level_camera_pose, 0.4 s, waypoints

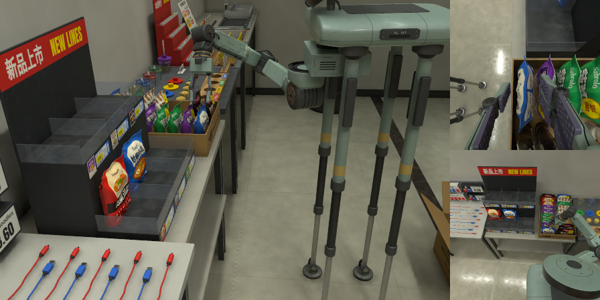R -110 565 1546, -7 87 -50, -99 0 13, 46. Base. Camera 1568, -1 46 89, 100 3 0
R473641636493587450401500513046 B500500500

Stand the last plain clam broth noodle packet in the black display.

R473658636493587451401500513046
